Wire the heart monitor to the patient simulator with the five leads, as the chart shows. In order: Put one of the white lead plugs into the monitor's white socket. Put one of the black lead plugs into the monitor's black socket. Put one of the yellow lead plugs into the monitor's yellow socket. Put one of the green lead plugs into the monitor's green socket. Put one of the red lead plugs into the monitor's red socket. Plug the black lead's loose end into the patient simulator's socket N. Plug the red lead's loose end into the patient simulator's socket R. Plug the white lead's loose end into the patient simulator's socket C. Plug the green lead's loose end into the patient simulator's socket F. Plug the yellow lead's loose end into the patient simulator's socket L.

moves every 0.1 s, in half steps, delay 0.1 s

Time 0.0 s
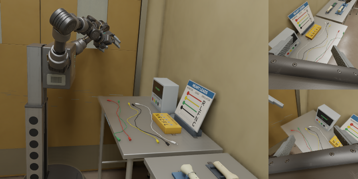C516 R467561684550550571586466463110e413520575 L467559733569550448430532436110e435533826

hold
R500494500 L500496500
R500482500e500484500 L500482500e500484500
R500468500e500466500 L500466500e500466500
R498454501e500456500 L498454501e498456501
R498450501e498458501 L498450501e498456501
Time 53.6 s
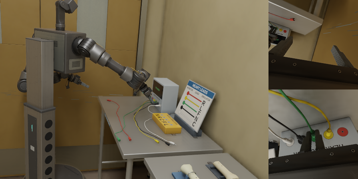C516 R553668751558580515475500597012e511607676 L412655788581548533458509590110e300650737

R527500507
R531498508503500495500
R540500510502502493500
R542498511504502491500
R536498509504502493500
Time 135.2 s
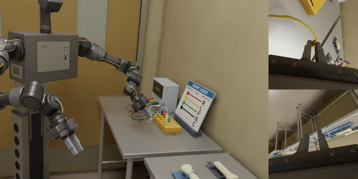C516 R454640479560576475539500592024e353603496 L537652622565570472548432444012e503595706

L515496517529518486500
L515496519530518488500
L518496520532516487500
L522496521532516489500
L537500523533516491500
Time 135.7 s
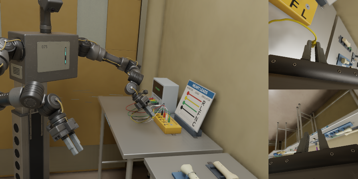C516 R454640479560576475539500592024e353603496 L541651627570568479531445422012e505593704

L548504526533516491500
L560506531531516492500e506472515
L569508533531516492500
L573508534533516493500
L570508531533516493500
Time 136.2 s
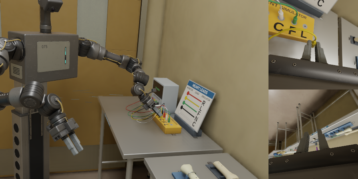C516 R454640479560576475539500592024e353602496 L556652634573567490514470406012e506588705

L565508526532516496500
L558508522530516496500
L540508516522512498500
L525504510514506498500
L512502505
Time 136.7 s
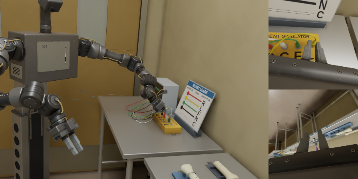C516 R454640479560576475539500592024e353603496 L572655641575566498500497400012e508585703

hold
hold
hold
L499508498
L499518498
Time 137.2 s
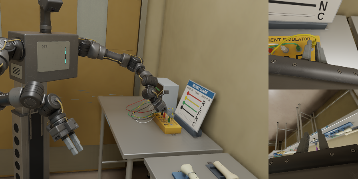C516 R454640479560576475539500592024e353602496 L573656641575566499499500400012e508585702

L498524499500502500500
L498524501
L500524500
L500522500
L500522500
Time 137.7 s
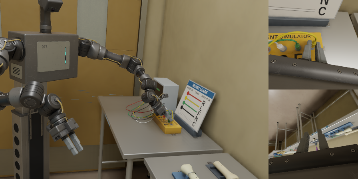C516 R454640479560576475539500592024e353602496 L573662641575566499498500400012e507587702

L498524499501500502500
L498530499499500504500
L498534499500500506500
L498544499501502510500
L498544499
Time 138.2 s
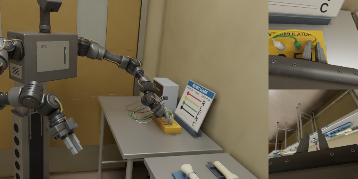C516 R453639479560576475539500592024e353602496 L574665641576565499499500400012e507589700

L498538499
L498528499500504508500
L498512499502504506500
L498500499501502502500
L498496499
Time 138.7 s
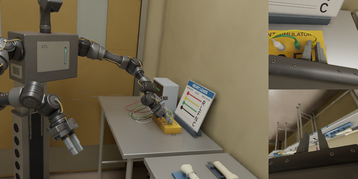C516 R454640479560576475539500592024e353603496 L574665641576565499499500400012e507589701

hold
hold
hold
L498496499500500500512
hold
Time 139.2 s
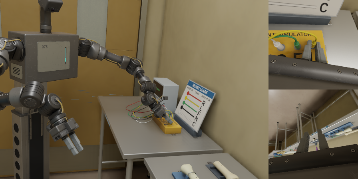C516 R454640479560576475539500592024e353602496 L574665641576565499499500400012e507589701

hold
hold
L498498501
L496492501500502500500
L488480501501504502500
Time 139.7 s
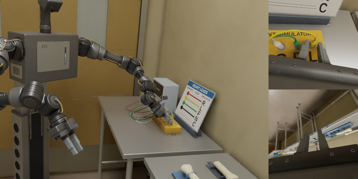C516 R454640479560576475539500592024e353602496 L573664641576565499498500400024e507589701

L470464498499508504500
L450450491500516508506
L431444483501520512500
L419444476503522512517e504468515
L420456472503524512500e505468505
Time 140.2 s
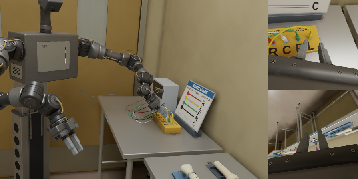C516 R454640479560576475539500592024e353602496 L560652638570570489485500401037e507584708

L431470473504522514516e506478500
L447484479503518512500
L465494487502512508500
L482498495501506504500
hold
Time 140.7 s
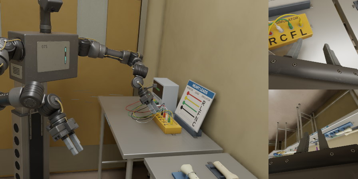C516 R454640479560576475539500592024e353602496 L546646633562576480469500405060e508579708

hold
hold
hold
hold
hold
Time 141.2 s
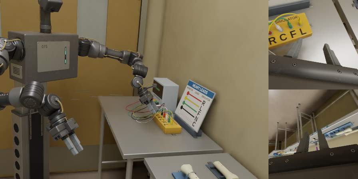C516 R454640479560576475539500592024e353602496 L545646633562576480469500405060e508579708

hold
hold
hold
hold
hold
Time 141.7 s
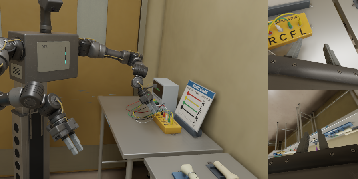C516 R454640479560576475539500592024e353602496 L545646633562576480469500405060e508579708

done
